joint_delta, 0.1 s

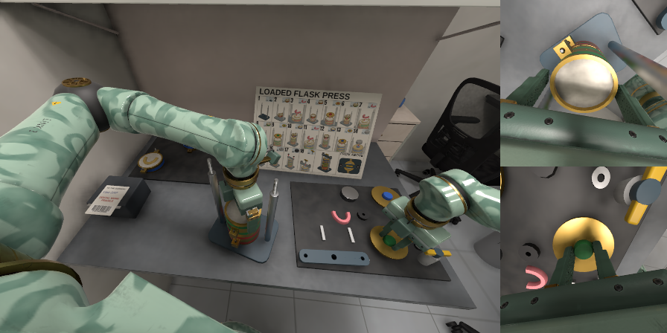R joints 87 46 -101 99 -125 88 74, 473 -236 42, 0 0 -100, -70 -71 0, 29. L joints 95 42 -97 128 116 -102 75, 356 144 130, 1 1 -100, -70 -72 -1, 101. Torso joints 359. Base. Camera 134 31 537, 64 27 -72, 39 -92 0

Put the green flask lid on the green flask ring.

R536492509524510543506490 L566502514504584480505500
